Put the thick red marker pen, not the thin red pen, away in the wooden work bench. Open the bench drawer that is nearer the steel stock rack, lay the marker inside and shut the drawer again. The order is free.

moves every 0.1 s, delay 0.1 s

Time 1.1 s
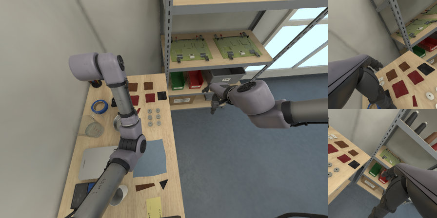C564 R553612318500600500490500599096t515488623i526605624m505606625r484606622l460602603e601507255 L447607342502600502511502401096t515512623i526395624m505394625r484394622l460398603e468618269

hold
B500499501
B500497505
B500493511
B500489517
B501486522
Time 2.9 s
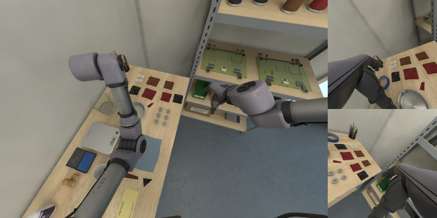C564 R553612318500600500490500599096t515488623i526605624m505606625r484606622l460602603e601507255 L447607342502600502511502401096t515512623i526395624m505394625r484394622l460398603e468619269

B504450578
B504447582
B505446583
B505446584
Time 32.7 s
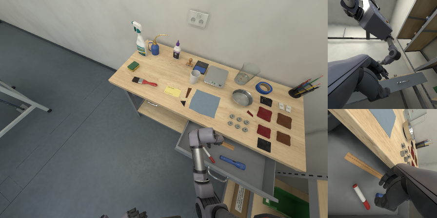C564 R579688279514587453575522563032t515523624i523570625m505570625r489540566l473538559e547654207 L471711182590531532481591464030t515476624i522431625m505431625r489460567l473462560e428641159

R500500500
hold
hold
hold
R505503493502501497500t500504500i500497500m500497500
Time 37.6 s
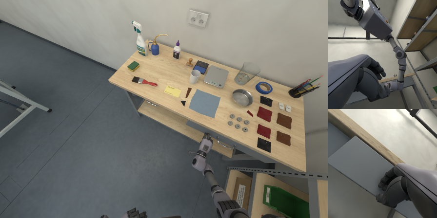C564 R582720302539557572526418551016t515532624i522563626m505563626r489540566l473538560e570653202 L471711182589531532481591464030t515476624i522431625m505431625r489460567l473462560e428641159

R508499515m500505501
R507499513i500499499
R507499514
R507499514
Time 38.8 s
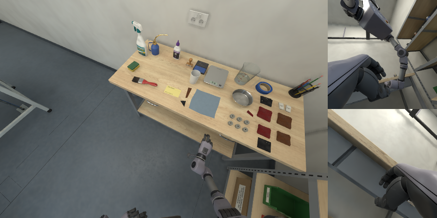C564 R578717294539558572527418551037t515521624i523573625m505573625r489540566l473538560e569652196 L471711182590531532481591464030t515476624i522431625m505431625r489460567l473462560e428641159

R490493481
R495497492
hold
R500500500
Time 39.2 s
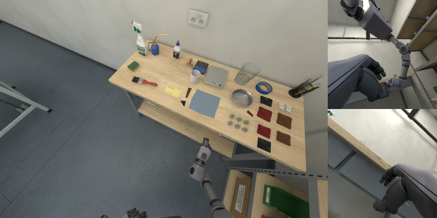C564 R574715287539557572527418551049t515515624i523579625m505579625r489540566l473538560e566650186 L471711182590531532481591464030t515476624i522431625m505431625r489460567l473462560e428641159

hold
hold
hold
hold
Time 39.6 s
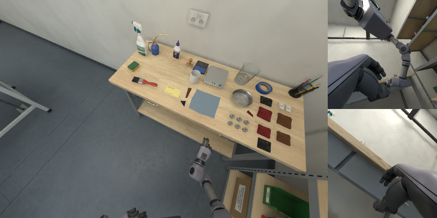C564 R574715287539557572526418551049t515515624i523579625m505579625r489540566l473538560e566650186 L471711182590531532481591464030t515476624i522431625m505431625r489460567l473462560e428641159

hold
hold
hold
hold
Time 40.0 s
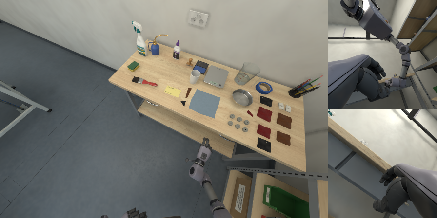C564 R574715287539557572526418551049t515515624i523579625m505579625r489540566l473538560e566650186 L471711182590531532481591464030t515476624i522431625m505431625r489460567l473462560e428641159

done
